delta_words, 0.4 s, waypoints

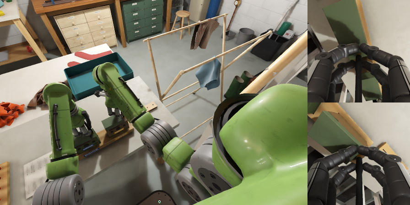R -180 612 419, 0 100 0, 18 0 98, 0, tips 19 -9 145, 18 5 144, -18 13 146, -18 -12 146. L -323 614 319, 0 100 0, -24 0 97, 0, tips 18 8 145, 18 -7 144, -18 -13 146, -18 13 146. Base. Camera 1620, 0 78 62, 100 0 0

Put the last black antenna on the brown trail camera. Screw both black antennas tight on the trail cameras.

R right 0 open 24t500489502i500515503m500508501r500492500 L right 1 tipaway 0 open 24t500512502i500487503m500492500r500508501 B500500500
